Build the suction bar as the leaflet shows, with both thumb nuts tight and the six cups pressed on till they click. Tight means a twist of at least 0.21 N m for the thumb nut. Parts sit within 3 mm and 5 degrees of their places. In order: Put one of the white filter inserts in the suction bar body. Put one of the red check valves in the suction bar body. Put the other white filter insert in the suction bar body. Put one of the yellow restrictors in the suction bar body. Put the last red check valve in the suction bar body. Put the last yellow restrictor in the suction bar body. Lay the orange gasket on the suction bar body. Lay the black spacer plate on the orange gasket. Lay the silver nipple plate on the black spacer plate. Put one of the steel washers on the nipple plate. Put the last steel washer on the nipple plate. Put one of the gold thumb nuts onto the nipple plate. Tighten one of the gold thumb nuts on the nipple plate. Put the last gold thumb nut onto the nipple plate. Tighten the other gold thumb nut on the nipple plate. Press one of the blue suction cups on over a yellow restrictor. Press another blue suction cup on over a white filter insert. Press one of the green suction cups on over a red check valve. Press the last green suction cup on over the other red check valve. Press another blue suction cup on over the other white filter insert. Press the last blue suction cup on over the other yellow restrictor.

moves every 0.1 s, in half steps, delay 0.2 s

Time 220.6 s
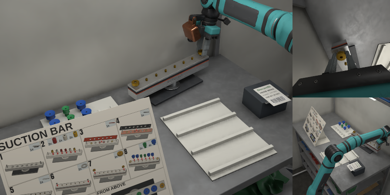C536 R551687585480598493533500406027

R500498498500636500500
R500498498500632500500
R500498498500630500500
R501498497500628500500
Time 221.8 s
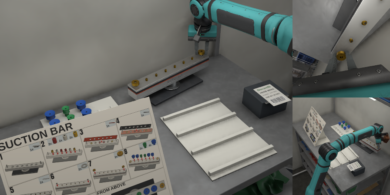C536 R552687586507598520406500534027

R500498496500644500500
R500498497500648500500
R500498497500636500500
R499498497500594500500
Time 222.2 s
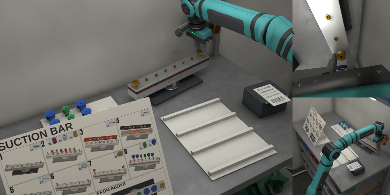C536 R552687585519598508461500592027

hold
hold
hold
hold
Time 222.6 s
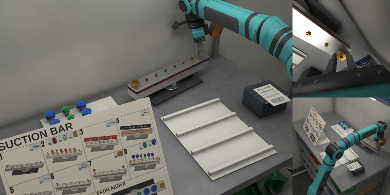C536 R552687585521598500501500600027

R500498498500500500500
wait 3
R500498498500498500511
hold
hold
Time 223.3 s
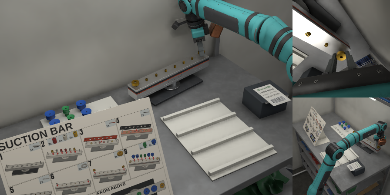C536 R552687585521598499501500600037

hold
R500496498500492500500
R500496498500454500500
R498498498502410502500
R498496498502374502500
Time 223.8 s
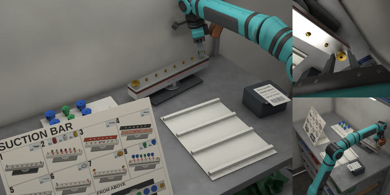C536 R552687585521598500499500600038

R500496498502360500500
R501496498500356500500
R500498500502358501500
R500496500501360501500
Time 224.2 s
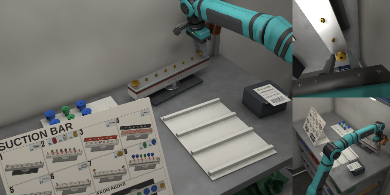C536 R552687585516598513437500577038

R499496498501364502500
R499496498503366501500
R499496496502370502500
R500498498502372502500
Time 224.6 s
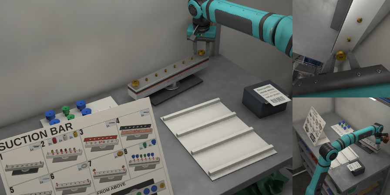C536 R551687586502598520400500509038

R500498498500372502500
R499498497500372500500
R499496497500372500500
R500496497501370501500
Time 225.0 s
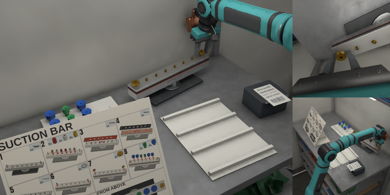C536 R551688585487598516421500439038

R500496497500368503500
R501498497498366501500
R501498498500364500500
R500498496500360500500
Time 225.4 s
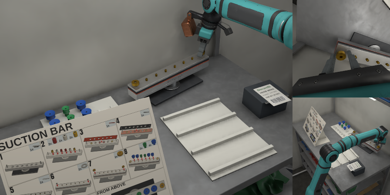C536 R551687585479598504483500401038

R500498496500362500500
R501498496498398499500
R500498496498442499500
hold
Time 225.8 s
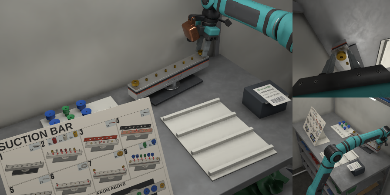C536 R551687585483598489558501418038

R500496497500496500462
R500498497500500500500
hold
hold
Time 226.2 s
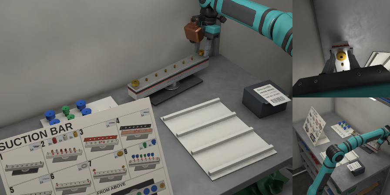C536 R551687585485598485570500429029

R499498499500506500500
R499498499500542500500
R499498499500586500500
R499498499500622500500
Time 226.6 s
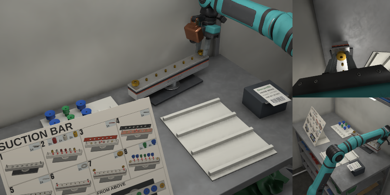C536 R551687585484598486567500425027

R500498500500636500500
R500498500500638500500
R500498500500636500500
R500498498500634500500
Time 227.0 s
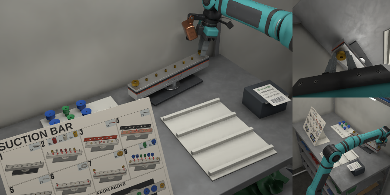C536 R551687585479598500501500400027

R500498498500630500500
R499498498500628500500
R501498497500628500500
R500498497500628500500
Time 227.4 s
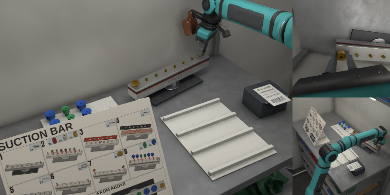C536 R551687585485598514432500427027

R501498498500628500500
R501498498500628500500
R501498498500630500500
R500498496500634500500
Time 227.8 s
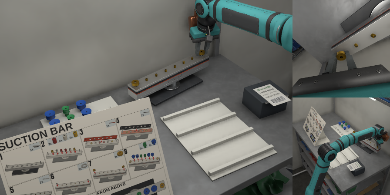C536 R552687586498598521400500491027

R500498496500638500500
R501498496500640500500
R500498496501644502500
R499498496500646500500
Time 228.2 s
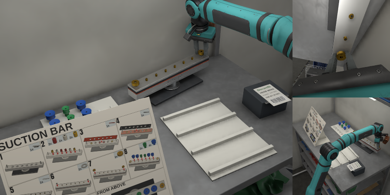C536 R552687586513598516423500564027

R500498497500644500500
R499498497500608500500
hold
R498498498500522500500
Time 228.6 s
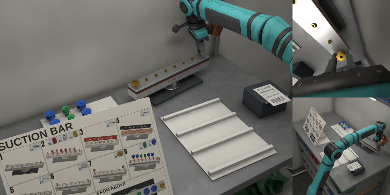C536 R552688585521598501491500600027

hold
hold
hold
R500498498
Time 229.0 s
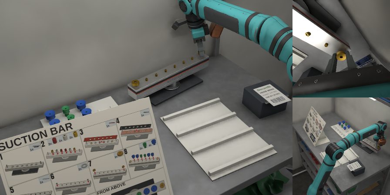C536 R552688585521598499501500600027

hold
hold
hold
R500498498500500500511
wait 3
R500496498500484500500
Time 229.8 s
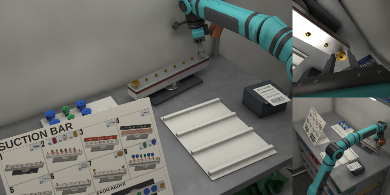C536 R552688585521598499502500600038

R500496498500444500500
R498498498500400500500
R500496498502368500500
R499496498502358500500
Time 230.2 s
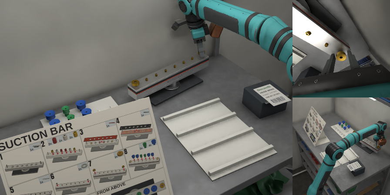C536 R552688585521598502486501599038

R500496500502356501500
R500498500502360501500
R500498500501362501500
R501496497501364502500
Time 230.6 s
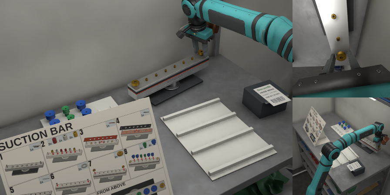C536 R551688585513598516419500559038

R499496498501366502500
R500496498500370502500
R500498500502372502500
R500498498501374502500
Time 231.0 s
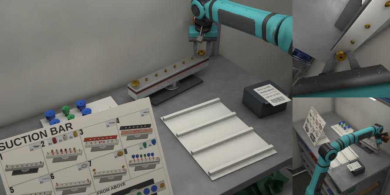C536 R551688585497598520401500485038

R499496497502374501500
R499496497500372500500
R500496497500370500500
R499498496498368501500
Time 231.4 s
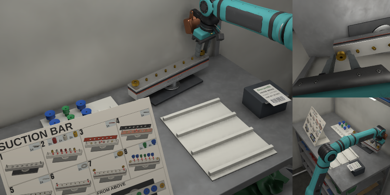C536 R551688585484598514436500424038

R500498496498366501500
R499498496500362500500
R500496496500358500500
R501498496500366500500
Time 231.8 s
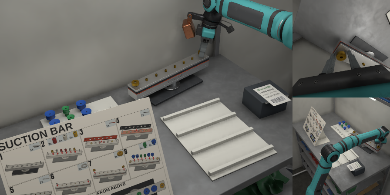C536 R551688585479598499506500400038

R501498496497406501500
hold
hold
R500496497500498500462
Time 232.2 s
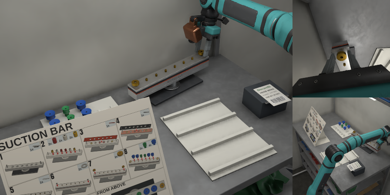C536 R551688585484598486568501426038

hold
hold
hold
R499498499501510499500
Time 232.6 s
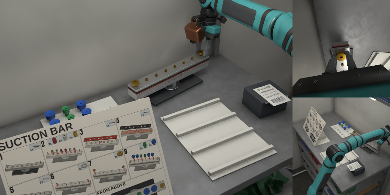C536 R551688585485598485570500429027

R499498499501550499500
R499498499501594499500
R498498499500628500500
R498498499500638500500
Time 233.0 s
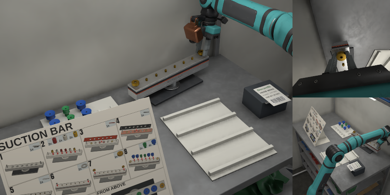C536 R551688585482598489553500415027

R500498500500638500500
R500498500500636500500
R500498500500634500500
R500498500500630500500
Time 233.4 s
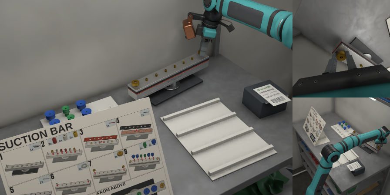C536 R551688585479598505478500402027

R500498500500628500500
R500498500500628500500
R500498500500628500500
R501498498500628500500
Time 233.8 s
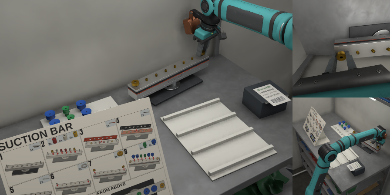C536 R551688585488598517418500443027

R501498498500630500500
R500498498500632500500
R500498498500636500500
R500498498500638500500
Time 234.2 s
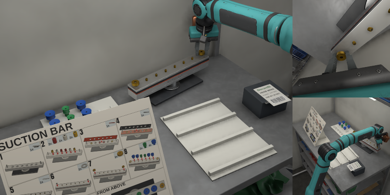C536 R552688585503598520401500513027

R501498497500642500500
R501498497500644500500
R500498497500648500500
R500498497500638500500
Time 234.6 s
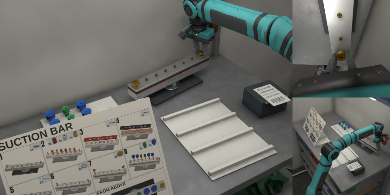C536 R552688585516598512441500580027

R499498497501598498500
R498498498500552498500
hold
R498498498500504500500
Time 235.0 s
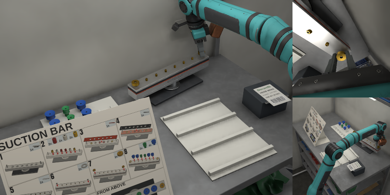C536 R552688585521598500499500600027

hold
R500498498
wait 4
R500498498500500500511
hold
